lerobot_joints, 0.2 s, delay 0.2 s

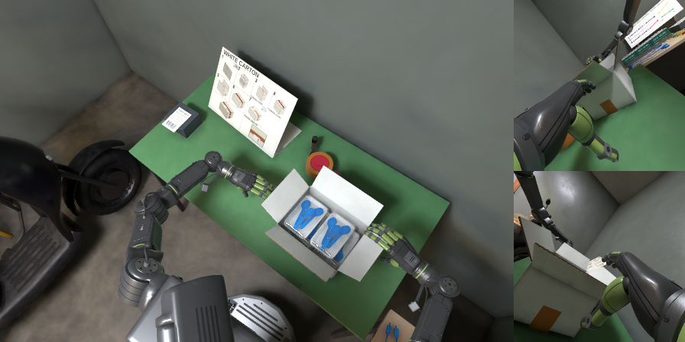R joints 45 48 -45 56 150 -79 -98, 526 -253 179, 14 75 -65, 14 63 76, 96, tips 15 -21 118, 21 115 119, 4 116 120, -13 116 116, -28 113 96. L joints 42 41 -47 61 134 -75 -98, 496 185 93, 3 -61 -79, -4 79 -62, 96, tips 15 25 115, 21 -120 116, 4 -120 117, -12 -120 114, -27 -114 95. Torso joints 450. Base. Camera 107 -160 1311, 35 30 -89, 55 -84 -7
{"right_j1.pos": 45.3, "right_j2.pos": 47.8, "right_j3.pos": -45.3, "right_j4.pos": 56.2, "right_j5.pos": 150.5, "right_j6.pos": -79.1, "right_j7.pos": -97.9, "right_grip.pos": 100, "right_thumb_x.pos": 14.9, "right_thumb_y.pos": -21.0, "right_thumb_z.pos": 117.7, "right_index_x.pos": 20.9, "right_index_y.pos": 115.1, "right_index_z.pos": 118.8, "right_middle_x.pos": 4.4, "right_middle_y.pos": 115.9, "right_middle_z.pos": 119.7, "right_ring_x.pos": -12.7, "right_ring_y.pos": 116.0, "right_ring_z.pos": 116.1, "right_little_x.pos": -28.3, "right_little_y.pos": 113.0, "right_little_z.pos": 96.0, "left_j1.pos": 41.6, "left_j2.pos": 41.3, "left_j3.pos": -47.2, "left_j4.pos": 60.7, "left_j5.pos": 134.3, "left_j6.pos": -75.4, "left_j7.pos": -98.1, "left_grip.pos": 100, "left_thumb_x.pos": 15.3, "left_thumb_y.pos": 25.1, "left_thumb_z.pos": 115.1, "left_index_x.pos": 20.9, "left_index_y.pos": -119.6, "left_index_z.pos": 115.9, "left_middle_x.pos": 3.7, "left_middle_y.pos": -120.0, "left_middle_z.pos": 117.3, "left_ring_x.pos": -12.4, "left_ring_y.pos": -119.9, "left_ring_z.pos": 113.6, "left_little_x.pos": -27.5, "left_little_y.pos": -114.5, "left_little_z.pos": 94.6, "t1.pos": 450.3, "forward.pos": 0.0, "left.pos": 0.0, "turn_left.pos": 0.0}

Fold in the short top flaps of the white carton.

{"right_j1.pos": 44.7, "right_j2.pos": 47.7, "right_j3.pos": -43.0, "right_j4.pos": 59.3, "right_j5.pos": 148.6, "right_j6.pos": -77.3, "right_j7.pos": -95.1, "right_grip.pos": 100, "right_thumb_x.pos": 14.7, "right_thumb_y.pos": -22.0, "right_thumb_z.pos": 117.6, "right_index_x.pos": 20.9, "right_index_y.pos": 114.7, "right_index_z.pos": 118.3, "right_middle_x.pos": 4.4, "right_middle_y.pos": 116.0, "right_middle_z.pos": 119.7, "right_ring_x.pos": -12.6, "right_ring_y.pos": 116.0, "right_ring_z.pos": 116.0, "right_little_x.pos": -28.3, "right_little_y.pos": 113.1, "right_little_z.pos": 96.1, "left_j1.pos": 41.6, "left_j2.pos": 42.0, "left_j3.pos": -47.2, "left_j4.pos": 63.5, "left_j5.pos": 134.2, "left_j6.pos": -73.9, "left_j7.pos": -96.2, "left_grip.pos": 100, "left_thumb_x.pos": 15.4, "left_thumb_y.pos": 25.5, "left_thumb_z.pos": 115.2, "left_index_x.pos": 20.9, "left_index_y.pos": -119.6, "left_index_z.pos": 115.8, "left_middle_x.pos": 3.8, "left_middle_y.pos": -120.0, "left_middle_z.pos": 117.3, "left_ring_x.pos": -12.3, "left_ring_y.pos": -119.5, "left_ring_z.pos": 114.0, "left_little_x.pos": -28.0, "left_little_y.pos": -116.5, "left_little_z.pos": 92.4, "t1.pos": 449.6, "forward.pos": -0.1, "left.pos": 0.0, "turn_left.pos": 0.0}
